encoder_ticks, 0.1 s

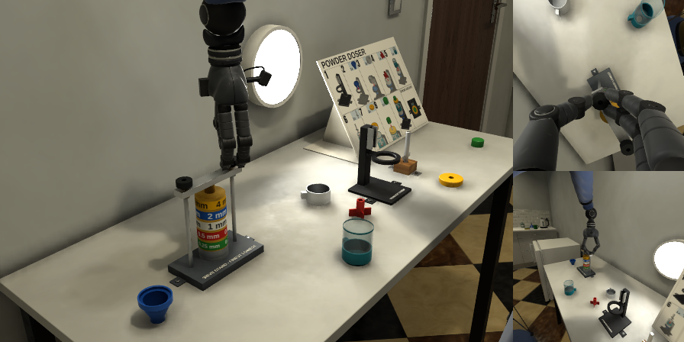R joints 118 21 -113 100 -73 23 13, 763 -33 205, 0 0 -100, -91 42 0, 17, tips 0 -20 176, 15 19 178, -15 19 177. Torso joints 620. Base. Camera -2 564 604, 69 -60 -41, -66 -75 -2
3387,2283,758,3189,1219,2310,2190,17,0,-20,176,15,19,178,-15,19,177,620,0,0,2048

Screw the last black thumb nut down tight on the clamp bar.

3370,2291,784,3188,1196,2298,2463,2,0,-1,168,15,5,172,-15,6,172,621,0,0,2048
